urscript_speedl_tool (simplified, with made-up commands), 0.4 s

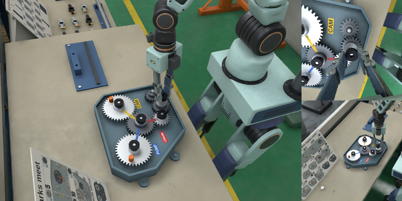R 89 713 653, 7 99 -8, 71 1 70, 31. Base. Camera 828, 5 75 65, 100 -7 0

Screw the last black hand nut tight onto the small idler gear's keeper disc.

speedl(in_tool([0.007, 0.000, 0.024, -0.02, 0.02, 0.00]), a=5)
rq_move(221)
set_base([0.000, 0.000, 0.000])
